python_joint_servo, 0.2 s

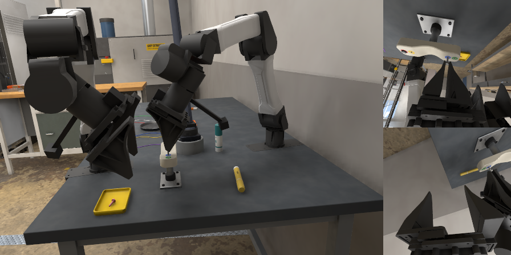R joints 2 14 88 77 46 -74, 384 -201 141, -2 70 -72, -97 16 18, 75. L joints 59 23 81 51 66 -40, 255 -105 115, -14 -54 -83, 97 -24 0, 9. Camera 861 -184 332, -94 21 -27, 23 97 -5
right.servo_j([0.032, 0.250, 1.538, 1.347, 0.799, -1.296])
right.gripper.move(0.075)
left.servo_j([1.028, 0.400, 1.414, 0.888, 1.160, -0.696])
left.gripper.move(0.009)

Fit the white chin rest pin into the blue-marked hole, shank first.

left.servo_j([1.028, 0.400, 1.418, 0.884, 1.160, -0.696])
left.gripper.move(0.005)
